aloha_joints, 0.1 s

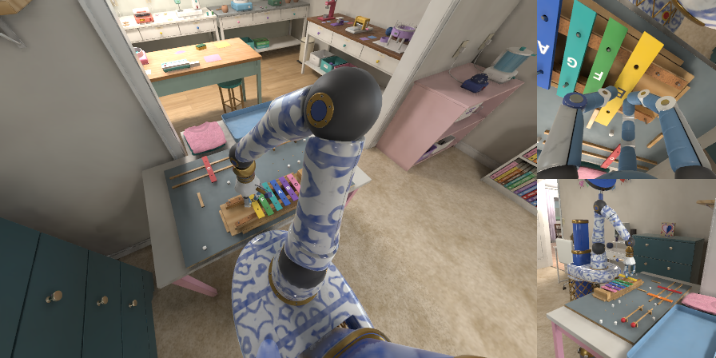R joints 50 18 58 136 -26 38 -61, 366 14 90, -1 -1 -100, 3 100 -1, 10, tips 0 -23 147, 8 6 144, -2 6 145. Torso joints 464. Base. Camera 6 117 719, 53 -27 -80, -46 -89 0
[0.873, 0.311, 1.015, 2.367, -0.447, 0.663, -1.061, 0.07, 0.000, -0.023, 0.147, 0.008, 0.006, 0.144, -0.002, 0.006, 0.145, 0.464, 0.000, 0.000, 0.000]

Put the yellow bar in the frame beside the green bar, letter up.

[0.871, 0.316, 1.023, 2.365, -0.443, 0.663, -1.070, 0.13, 0.000, 0.004, 0.131, -0.017, -0.010, 0.122, 0.023, -0.013, 0.118, 0.464, 0.000, 0.000, 0.000]
